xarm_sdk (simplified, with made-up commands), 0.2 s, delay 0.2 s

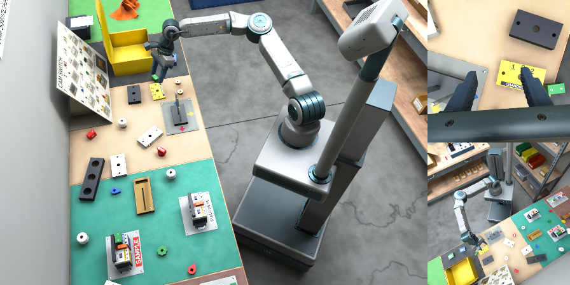R 712 28 145, 21 38 -90, 87 -50 -1, 55. Base. Camera -8 943 1263, 25 -52 -82, -90 -44 0
arm.set_servo_cartesian([711.9, 28.4, 145.1, -179.5, -25.5, 60.1])
arm.set_gripper_position(426)
base.move(0.0, 0.0, 0.0)

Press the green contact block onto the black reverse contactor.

arm.set_servo_cartesian([777.9, -42.1, 115.5, -180.1, -25.8, 63.7])
base.move(-0.1, 0.0, 0.0)
